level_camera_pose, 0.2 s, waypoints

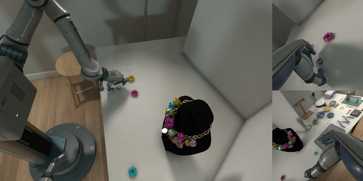R -125 413 38, 34 62 71, 64 40 -66, 93, tips 15 -10 122, 21 103 119, 4 105 123, -13 105 119, -28 101 98. L -93 758 518, 2 100 1, -90 3 -44, 27, tips 16 -16 107, 16 -79 105, 6 -36 86, -9 -31 78, -18 -32 70. Camera 764, 1 84 55, 100 -1 0
R469603260534562571564540434093t500500500i500500500m500500500r500500500l500500500 L477690379502600501410503456027t500500500i500500500m500500500r500500500l500500500

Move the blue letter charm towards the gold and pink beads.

L477684380510599491414504449027t501500500m500500499r500500499l500500501
